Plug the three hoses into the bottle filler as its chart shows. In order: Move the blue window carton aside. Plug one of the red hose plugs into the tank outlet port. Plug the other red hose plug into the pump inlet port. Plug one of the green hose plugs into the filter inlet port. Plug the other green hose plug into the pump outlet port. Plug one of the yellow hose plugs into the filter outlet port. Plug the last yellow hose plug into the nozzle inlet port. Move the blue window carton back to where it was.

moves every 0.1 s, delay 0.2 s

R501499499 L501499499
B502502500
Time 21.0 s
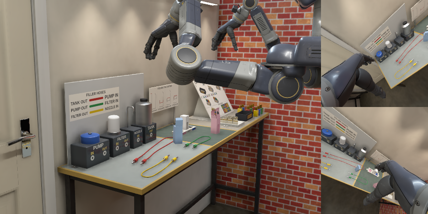C511 R577512679500600500420500561096t515488623i521606624m504606625r487607622l472604602e642523671 L505518582500600500580500440096t515512623i521394624m504394625r487393622l472396602e519521510

B507508501
B514516503
B521524504
B527531505
B532537505
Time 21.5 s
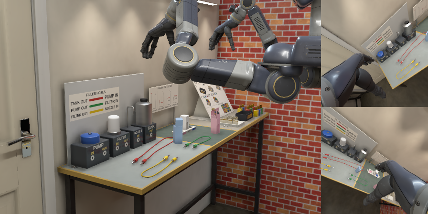C511 R572511678500600500420500560096t515488623i521606624m504606625r487607622l472604602e637523670 L501517581500600500580500440096t515512623i521394624m504394625r487393622l472396602e514520509

B537541506
B540545507
B542548507
B543549507
B543549508
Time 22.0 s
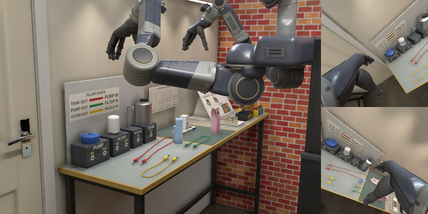C511 R538512670500600500419500558096t515488623i521606624m504606625r487607622l472604602e607523664 L469518571500600500581500442096t515512623i521394624m504394625r487393622l472396602e488521501

B542548508
B540546507
B537542506
B533537506
B528531505
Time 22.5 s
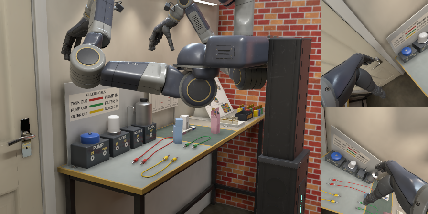C511 R499512659500600500417500556096t515488623i521606624m504606625r487607622l472604602e569523656 L433518558500600500583500444096t515512623i521394624m504394625r487393622l472396602e454520489

B522525504
B515518503
B509510501
hold
hold
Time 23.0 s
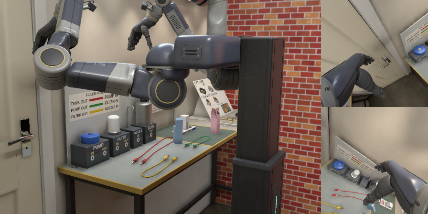C511 R478511653501600500416500555096t515488623i521606624m504606625r487607622l472604602e546523650 L414518551501600500584499446096t515512623i521394624m504394625r487393622l472396602e434520481

hold
hold
hold
hold
hold
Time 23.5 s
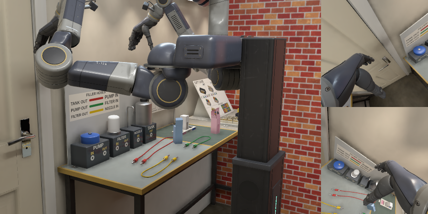C511 R480511653500600500416500555096t515488623i521606624m504606625r487607622l472604602e545523650 L415518552500600500584500445096t515512623i521394624m504394625r487393622l472396602e433520481

hold
hold
hold
hold
Ri501500500r500495501
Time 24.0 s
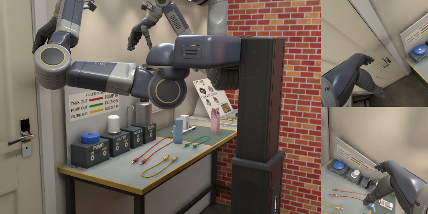C511 R479511653500600500416500555096t515488623i521606624m504606625r487607622l472604602e544523650 L415518552500600500584500445096t515512623i521394624m504394625r487393622l472396602e433521481

Rm501500500r500472499l501485506
Ri502500500m502500500r501440477l505454502
Rr502441452l507437478
Rr505465447l506452454
Rr503492467l505480457
Rr500499491l501499478
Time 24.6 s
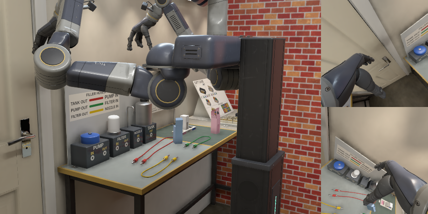C511 R479511653500600500416500555096t515488623i523605624m506606625r488548600l474558604e544523650 L414518552500600500584500445096t515512623i521394624m504394625r487393622l472396602e433520481

Rr500500498l501500496
R503503502t500506501i501490501m500493500r499500498l500501497
R510511508t500512501i501485501m500488500e518504505
R518520515499502501500t500512501i500486500m500488500e536507508
R525529522496506503500t500512500i500496500m500488500e549513508
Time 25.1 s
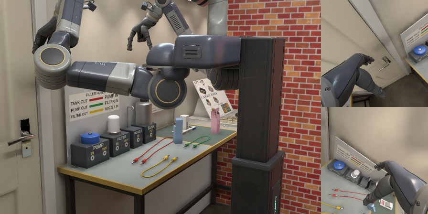C511 R479512654500600500416500555096t515489623i523603625m506605625r490540568l479538562e545524650 L414518552500600500584500445096t515512623i521394624m504394625r487393622l472396602e433520481

R528534526493509505500t500505500i500496500m500495500e554518505
R529535526492510506500t500505500m500495500e555519500
R529535525493510506500t500508500i500494500m500497500r500500499e547525497
R528535525494509506500t500502500i500499500m500498500r500501500e535534494
R527535525494509507500e530538491
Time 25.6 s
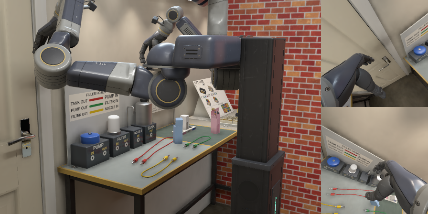C511 R491528665494599492423500564070t515504624i524588625m506590625r490540566l479539560e572531653 L415518552500600500584500445096t515512623i521394624m504394625r487393622l472396602e433520481

R527535525494510507500e526536489
R528535525494510506500
R528535525494510507500
R528536525495510507500
R527536524496510507500
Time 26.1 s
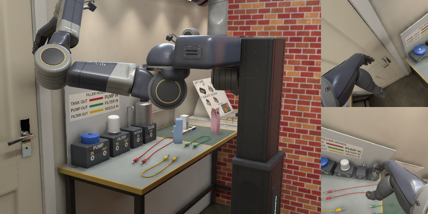C511 R506548680479596482437500577066t515506624i524587625m506588625r490541566l479539560e589551647 L414518552500600500584500445096t515512623i521394624m504394625r487393622l472396602e433521481

R526536524496510507500
R526537524496510508500
R526537523496510508500
R526537523496510508500
R525538523497509508500
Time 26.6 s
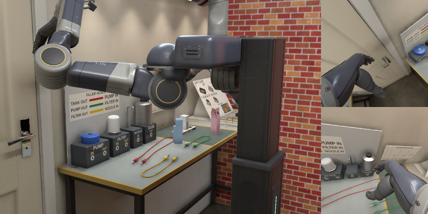C511 R520569694461590479453500588066t515506624i524587625m506588625r490541566l479539560e596571636 L415518552500600500584500445096t515512623i521394624m504394625r487393622l472396602e433521481

R524539523497510508500
R522540522497510508500
R520542521498510508500e496516485
R516540517499508507500
R507533511499504503500
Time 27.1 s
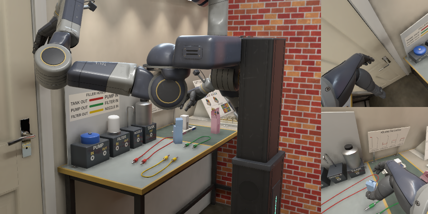C511 R533591707444580482470500595066t515506624i524587625m506588625r490541566l479539560e595584626 L415518552500600500584500445096t515512623i521394624m504394625r487393622l472396602e433521481

R500523505
R499510501501501500500
hold
hold
hold
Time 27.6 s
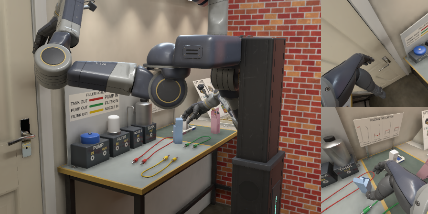C511 R536606713437576485477500597067t515506624i524587625m506588625r490541566l479539560e593589622 L414518552500600500584500445096t515512623i521394624m504394625r487393622l472396602e433521481

hold
hold
R500498499
hold
R500498498
hold
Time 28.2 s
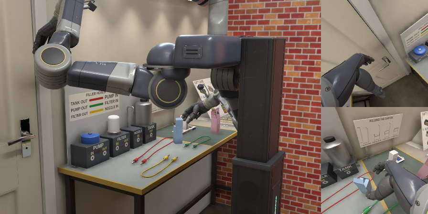C511 R536606713437577486477500597067t515506624i524587625m506588625r490541566l479539560e593589622 L414518552500600500584500445096t515512623i521394624m504394625r487393622l472396602e433520481

hold
R495507497
R488516496
R485520495499500500500
R486519496
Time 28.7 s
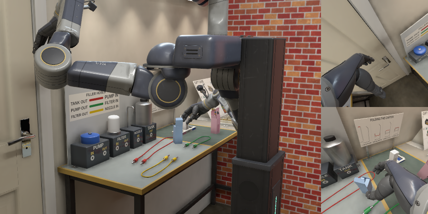C511 R535608713437576486477500597067t515506624i524587625m506588625r490541566l479539560e592589622 L415518552500600500584500445096t515512623i521394624m504394625r487393622l472396602e433520481

R486518495
R486517495
R489514496
R492510497
R495505497e500500500
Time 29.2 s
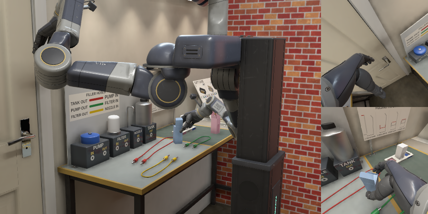C511 R527619711437576485477501597067t515506624i524587625m506588625r490541566l479539560e588593620 L414518552500600500584500445096t515512623i521394624m504394625r487393622l472396602e433520481

R499501498
hold
hold
Rt500504500i500496500m501496500
Rt500512500i500488500m501488500
Rt500512500i500488500m500488500
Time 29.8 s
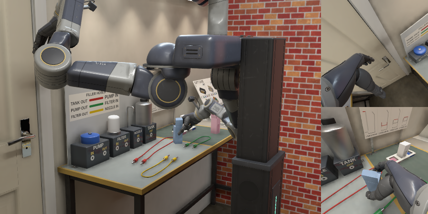C511 R525621710437576485477501597067t515506624i524587625m506588625r490541566l479539560e587594619 L415518552500600500584500445096t515512623i521394624m504394625r487393622l472396602e433520481

Rt500511500i500488500m500488500
Rt500510500i500495500m500495500
Rt500504500i500495500m500495500
Rt500498500i500496500m500495500
Rt500501499i500497499m500497499r500500499
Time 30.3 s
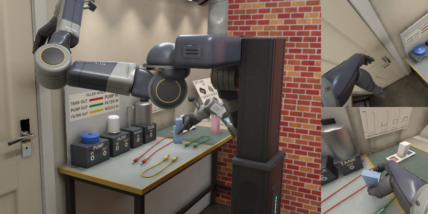C511 R525621710437576485477501597038t515520624i524573625m506573625r490541566l479539560e587594619 L414518552500600500584500445096t515512623i521394624m504394625r487393622l472396602e433520481

Rt500506499r500500497l500500497
Rl501500497
Rt501508499i499497500m500498500r500500497
Rt501506499m500496499r500500497l501501498
Rl500500498
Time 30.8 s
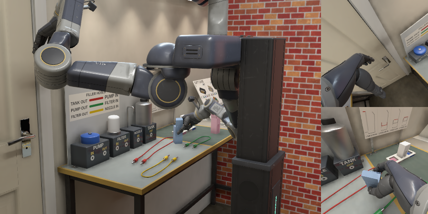C511 R525621710437576485477501597036t515521624i524571625m507572625r490541564l479539557e587594619 L414518552500600500584500445096t515512623i521394624m504394625r487393622l472396602e433520481

R500498499r500500497l500500498
R501494500l500500498
R502488502
R506482509500504500500t500506499r500501498l500501499
R510479517500508500500
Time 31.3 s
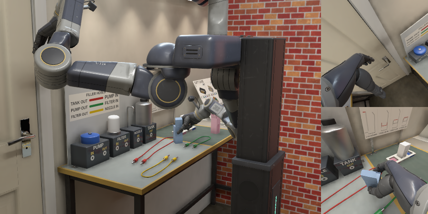C511 R525620711437576485477501597035t515521624i523571625m507571625r490540560l479540554e587593619 L414518552500600500584500445096t515512623i521394624m504394625r487393622l472396602e433520481

R513483521500512500500
R515489522500516500500
R514494523501517500500
R514496523501517500500
R514498523500518500500e499495507
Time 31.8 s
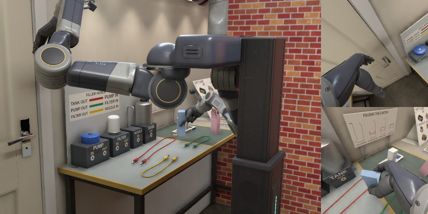C511 R530612721436576496495501600035t515521624i523571625m507571625r490541558l478541553e588590623 L415518552500600500584500445096t515512623i521394624m504394625r487393622l472396602e433520481

R514499523500518500500
R514501523500517499500
R513502523500517499500
R513505524501515500500
R513509523501513500500
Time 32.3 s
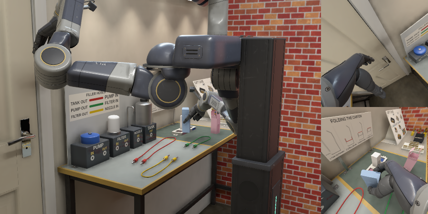C511 R538612735438577517528501596035t515521624i523571625m507571625r490541558l478541553e586588627 L415518552500600500584500445096t515512623i521394624m504394625r487393622l472396602e433521481

R511513517500508500500
R507515510
R504513504
R501509500
R500506498
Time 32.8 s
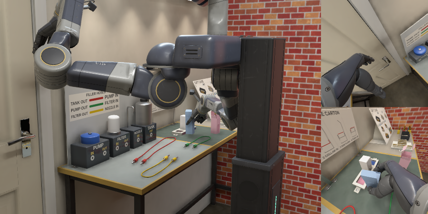C511 R544618746442577529545501589035t515521624i523571625m507571625r490541558l478541553e582585632 L414518552500600500584500445096t515512623i521394624m504394625r487393622l472396602e433521481

R500503498
hold
hold
hold
hold
R500501498
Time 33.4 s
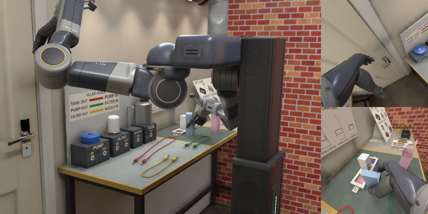C511 R544621747443577529545500589035t515521624i523571625m507571625r490541558l478541553e581585632 L415518552500600500584500445096t515512623i521394624m504394625r487393622l472396602e433520481

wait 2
Rt500504500m500498500r500501500
Rt500501500i500499500m500499500r500501500
Rt500499500i500501500m500501500r500499500
Rt500498500i500502500m500502500r500499500
R500500499t500497500i500504500m500504500
Rt500496500i500504500m500505500
Rt500488500i500512500m500512500r500500502l500500502
